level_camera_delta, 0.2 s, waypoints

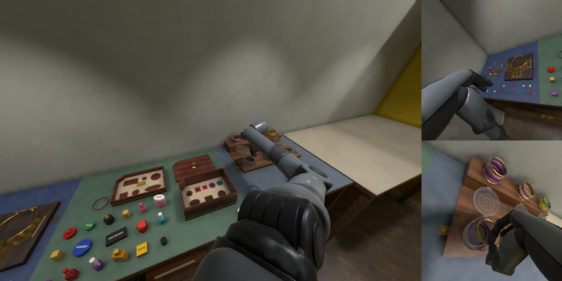R 267 555 676, 10 94 -32, 17 30 94, 0, tips 17 38 107, 24 51 109, 6 45 64, -13 42 57. L -558 260 -83, 0 100 0, 87 0 -50, 96, tips 17 13 122, 29 -106 123, 6 -107 125, -18 -107 121. Base. Head -60 33. Camera 644, 0 55 84, 100 0 0

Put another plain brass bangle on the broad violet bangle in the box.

R500512501505500499500t501505498i500495497m500500500r500499500 L500500500 B500500500
